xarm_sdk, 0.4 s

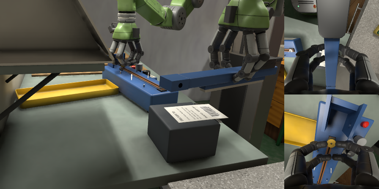R 518 -19 78, -1 3 -100, -96 -28 0, 17, tips 18 -16 130, 18 16 129, -18 8 127, -18 -8 127. L 483 396 160, 0 0 -100, 1 100 0, 29, tips 19 22 146, 18 -23 146, -18 -23 146, -18 22 146. Base. Camera 926 732 292, -50 -79 -35, -85 52 5
right.set_servo_cartesian([518.2, -19.3, 77.9, -179.9, 1.7, -73.9])
right.set_gripper_position(112)
right.move_thumb(18.5, -16.3, 130.4)
right.move_index(18.4, 16.3, 129.4)
right.move_middle(-18.4, 8.2, 127.1)
right.move_ring(-18.4, -8.2, 127.1)
left.set_servo_cartesian([482.8, 395.7, 159.7, -179.9, 0.0, 179.6])
left.set_gripper_position(195)
left.move_thumb(19.0, 22.2, 145.8)
left.move_index(18.4, -22.6, 145.6)
left.move_middle(-18.4, -22.5, 145.6)
left.move_ring(-18.4, 22.3, 145.8)
base.move(0.0, 0.0, 0.0)

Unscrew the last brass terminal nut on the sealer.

right.set_servo_cartesian([511.9, -21.3, 77.1, -180.0, 1.7, -54.0])
right.set_gripper_position(159)
right.move_thumb(18.5, -19.8, 131.2)
right.move_index(18.4, 19.1, 130.4)
right.move_middle(-18.4, 16.7, 130.7)
right.move_ring(-18.4, -16.6, 130.8)
left.set_servo_cartesian([482.7, 395.6, 161.0, -179.9, 0.1, 179.6])
left.set_gripper_position(96)
left.move_thumb(19.0, -10.7, 128.8)
left.move_index(17.4, 22.5, 118.6)
left.move_middle(-19.4, 23.3, 117.6)
left.move_ring(-19.4, -23.7, 116.9)
base.move(0.1, 0.0, 0.0)
